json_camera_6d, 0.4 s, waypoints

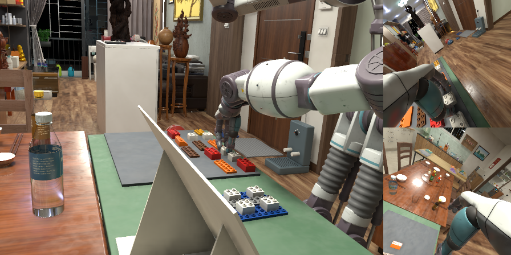R -88 -435 1210, -5 97 25, -98 0 -19, 119, tips 21 -14 152, 30 130 154, 6 130 155. L 114 62 1237, -5 96 27, 24 27 -93, 36, tips 21 -30 153, 34 -86 154, 9 -86 154. Camera 398, 5 -97 -25
{"right": {"position": [-0.088, -0.435, 1.210], "rotation": [0.182, 0.257, -0.949, -0.982, 0.002, -0.188], "gripper": 0.119, "thumb": [0.021, -0.014, 0.152], "index": [0.030, 0.130, 0.154], "middle": [0.006, 0.130, 0.155]}, "left": {"position": [0.114, 0.062, 1.237], "rotation": [0.970, -0.013, 0.243, 0.237, 0.274, -0.932], "gripper": 0.036, "thumb": [0.021, -0.030, 0.153], "index": [0.034, -0.086, 0.154], "middle": [0.009, -0.086, 0.154]}}

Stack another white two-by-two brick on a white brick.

{"right": {"position": [-0.088, -0.434, 1.210], "rotation": [0.181, 0.253, -0.951, -0.982, 0.001, -0.187], "gripper": 0.119, "thumb": [0.021, -0.014, 0.152], "index": [0.030, 0.130, 0.154], "middle": [0.006, 0.130, 0.155]}, "left": {"position": [0.114, 0.062, 1.236], "rotation": [0.970, -0.012, 0.243, 0.237, 0.274, -0.932], "gripper": 0.027, "thumb": [0.021, -0.033, 0.153], "index": [0.034, -0.080, 0.154], "middle": [0.009, -0.081, 0.154]}}
